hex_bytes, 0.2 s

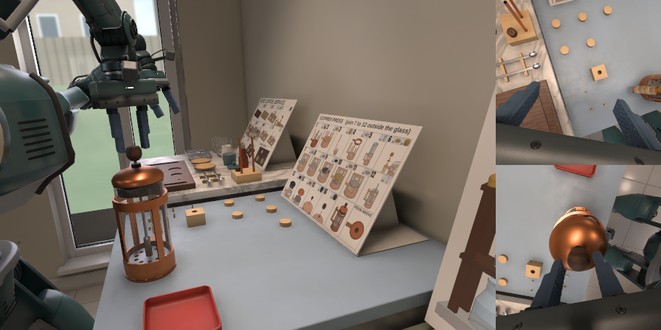R -231 97 611, 1 100 -1, -73 0 -68, 38. L -237 57 936, 40 91 -9, -22 0 -97, 98. Base. Camera 367, -1 24 97, 100 6 0

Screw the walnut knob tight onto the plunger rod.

8028007FB8118052BBA728008008008008008001C9800800800
